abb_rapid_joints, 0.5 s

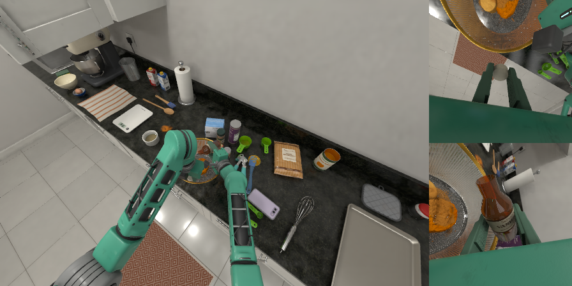R joints -35 41 -7 43 90 -32 23, 587 311 140, 44 86 -25, 32 11 94, 46. L joints 3 -32 67 78 118 150 130, 400 261 183, 0 0 -100, 27 -96 0, 27. Torso joints 562. Base. Head 35 55. Camera 258 42 784, 46 33 -82, 58 -81 0
T_ROB_R: MoveAbsJ [-35.1,41.2,-6.8,43.0,90.3,-31.6,22.8], vmax, fine, tool0;
T_ROB_R: g_MoveTo 45.8;
T_ROB_L: MoveAbsJ [3.4,-31.5,67.4,77.8,117.6,150.4,129.9], vmax, fine, tool0;
T_ROB_L: g_MoveTo 26.7;
Set_torso [562.0];
Set_base [0.0,0.0,0.0];
Set_head [35.5,55.3];

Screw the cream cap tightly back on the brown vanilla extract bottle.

T_ROB_R: MoveAbsJ [-35.4,33.3,-0.5,49.9,80.5,-32.5,51.4], vmax, fine, tool0;
T_ROB_R: g_MoveTo 36.3;
T_ROB_L: g_MoveTo 0.0;
